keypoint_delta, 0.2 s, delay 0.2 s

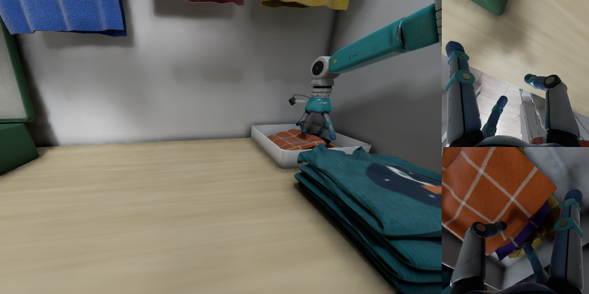R 339 170 566, 0 100 0, 99 0 14, 42, tips 0 -28 123, 92 0 112, 0 28 124, -96 0 109. L -447 31 82, 1 100 0, 17 0 99, 44, tips 0 29 123, 94 0 111, 0 -29 123, -96 0 108. Base. Head -25 22. Camera 1033, 0 38 93, 100 0 0

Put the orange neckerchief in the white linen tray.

R497460499496501500505501501t500500500i504500496m500501500r500500500 L500500500499500496501500504i503500497m500500500r500500500
